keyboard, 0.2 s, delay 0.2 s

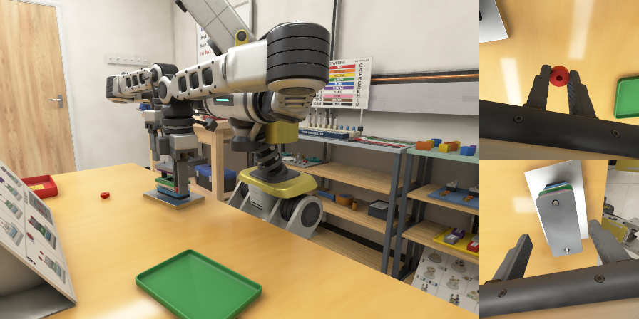R -195 158 781, 0 100 0, 64 0 77, 74. L -130 197 610, 0 100 0, 46 0 -89, 23. Base. Camera 290, 0 22 98, 100 0 0

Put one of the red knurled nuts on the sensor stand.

R> a31 f1 w1 q8 x8 L> a6 r15 w30 q8 x23
